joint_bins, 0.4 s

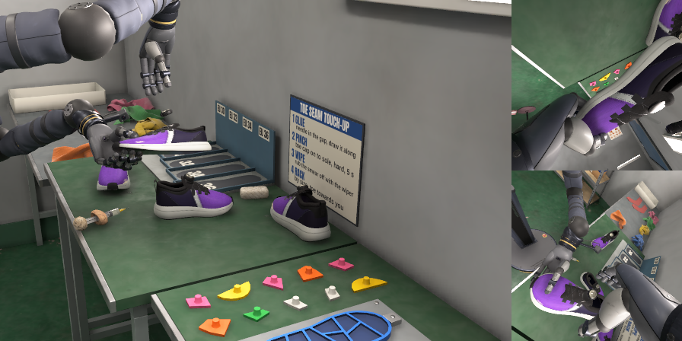R joints 97 18 -82 75 106 -89 -46, 542 -33 1231, 10 -32 -94, -24 91 -34, 92, tips 15 -7 124, 21 100 126, 4 100 125, -12 101 122, -28 100 104. L joints 12 13 -36 114 -129 47 -25, 472 -96 1115, 42 -84 34, -9 34 94, 22, tips 16 -28 123, 21 -67 125, 4 -63 125, -12 -58 121, -28 -62 109. Torso joints 845. Base. Camera 343 -1346 1504, 29 89 -34, 95 -31 0

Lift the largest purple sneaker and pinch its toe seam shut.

128 129 128 131 128 128 130 245 128 128 128 128 128 128 128 128 128 128 128 128 128 128 128 127 128 128 129 126 128 128 17 127 128 129 128 128 128 128 128 128 128 128 128 128 128 128 128 162 131 167
